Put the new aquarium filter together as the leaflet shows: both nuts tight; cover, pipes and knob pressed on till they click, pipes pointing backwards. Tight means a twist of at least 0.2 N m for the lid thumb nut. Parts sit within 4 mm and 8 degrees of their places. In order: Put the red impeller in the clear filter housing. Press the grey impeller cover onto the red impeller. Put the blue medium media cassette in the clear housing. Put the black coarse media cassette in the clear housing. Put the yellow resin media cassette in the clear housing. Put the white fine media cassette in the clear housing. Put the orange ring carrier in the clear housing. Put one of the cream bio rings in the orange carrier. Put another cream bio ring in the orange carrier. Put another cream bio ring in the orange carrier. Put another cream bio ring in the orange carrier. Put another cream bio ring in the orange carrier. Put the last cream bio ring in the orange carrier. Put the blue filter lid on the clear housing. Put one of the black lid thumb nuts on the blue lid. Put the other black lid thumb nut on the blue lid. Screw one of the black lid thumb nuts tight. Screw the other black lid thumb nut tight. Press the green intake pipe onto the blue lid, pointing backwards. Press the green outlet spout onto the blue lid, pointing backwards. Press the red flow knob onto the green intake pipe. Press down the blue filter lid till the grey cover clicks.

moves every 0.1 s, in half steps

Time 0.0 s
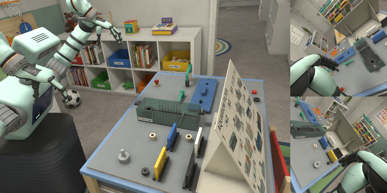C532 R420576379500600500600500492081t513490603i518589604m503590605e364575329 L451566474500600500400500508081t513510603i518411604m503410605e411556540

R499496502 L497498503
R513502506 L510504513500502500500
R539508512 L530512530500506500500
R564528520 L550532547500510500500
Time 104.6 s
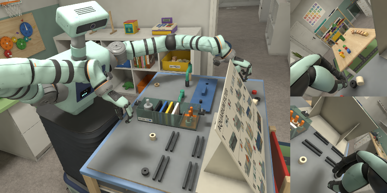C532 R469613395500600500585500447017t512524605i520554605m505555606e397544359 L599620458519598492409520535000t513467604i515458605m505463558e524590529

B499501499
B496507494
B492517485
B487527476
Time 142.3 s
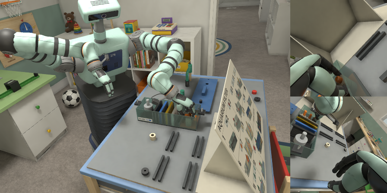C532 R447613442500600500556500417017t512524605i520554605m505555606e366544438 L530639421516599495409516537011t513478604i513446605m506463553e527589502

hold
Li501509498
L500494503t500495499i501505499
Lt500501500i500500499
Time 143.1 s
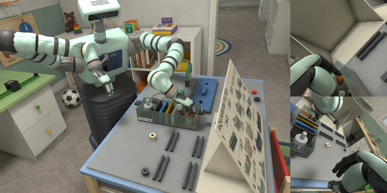C532 R447613442500600500556500417017t512524605i520554605m505555606e366544438 L530638421516599495409516537014t513480604i513444605m506463553e527588502

L499472502t500502500i500497500m500500501
L502450504t500501500i500497500m500501505
L517436517500502500500m500500505e511464515
L538432532m500500505
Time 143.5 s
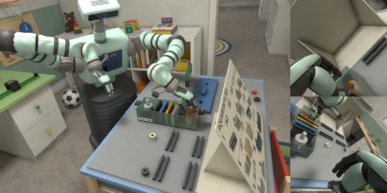C532 R447613442500600500556500417017t512524605i520554605m505555606e366543438 L532629422516599495409516538017t513482604i513441605m506464557e529583504

L566448552498504499500m499500505
L585470566498506496500
L594486571498508496500
L596494572497508497500
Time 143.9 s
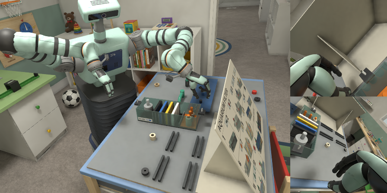C532 R447613442500600500556500417017t512524605i520554605m505555606e366543438 L549621435518598493411519542018t513482604i513440605m505464561e542579521

L595500574497506497500m500500501
L593508573498506496500
L587524567500506497500
L578540560498504499500e520514564
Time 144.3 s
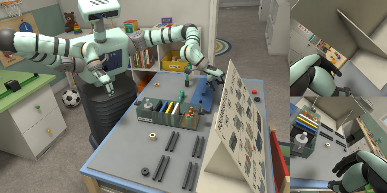C532 R447613442500600500556500417017t512524605i520554605m505555606e366543438 L570624450519598490414522546018t513482604i513440605m505464562e551582540

L553548542498504499500
L526544522
L506526508
hold
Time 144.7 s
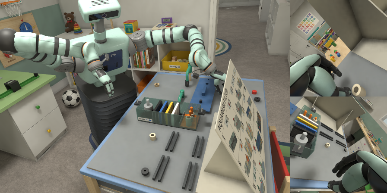C532 R447613442500600500556500417017t512524605i520554605m505555606e366544438 L578634456520597489415523547018t513482604i513440605m505464562e552585547

hold
hold
L499496502
hold
hold
L497496500
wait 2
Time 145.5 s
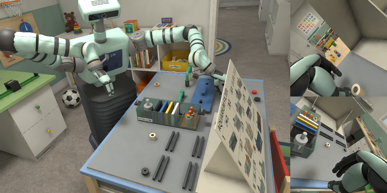C532 R447613442500600500556500417017t512524605i520554605m505555606e366544438 L578634456520597489415523547018t513482604i513440605m505464562e552585547

L497524500498500499500t500502500i500497500
L497552500
L497554500t500502500
L497540500
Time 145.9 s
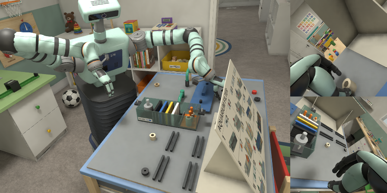C532 R447613442500600500556500417017t512524605i520554605m505555606e366544438 L578643456520597489415523547021t513484604i513437605m505464562e553589546

L499520502
hold
hold
hold
